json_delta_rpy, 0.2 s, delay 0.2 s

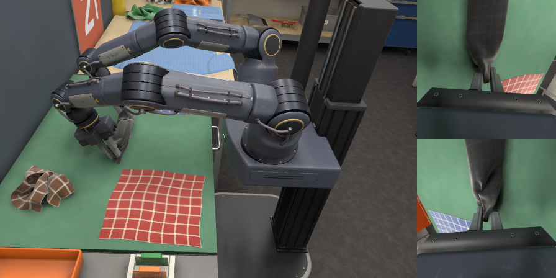R 520 -124 761, -45 1 -89, 89 0 -45, 14. L 521 96 761, -45 0 -89, -89 0 45, 14. Base. Camera 292 875 1443, -6 -79 -61, -100 2 7

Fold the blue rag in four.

{"right": {"position": {"x": 0.4, "y": -10.4, "z": 4.1}, "rotation": {"roll": 1.5, "pitch": -1.2, "yaw": -0.8}}, "left": {"position": {"x": 0.2, "y": 10.4, "z": 3.9}, "rotation": {"roll": -1.3, "pitch": -1.5, "yaw": 0.6}}}
